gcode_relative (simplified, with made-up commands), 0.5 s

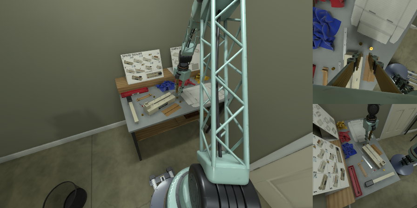R 744 -323 124, 1 0 -100, -96 -27 -1, 30. Camera 55 180 792, 65 -26 -71, -37 -93 0

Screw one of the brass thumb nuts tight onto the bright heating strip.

G91 G1 X-23.3 Y-23.4 Z-66.9
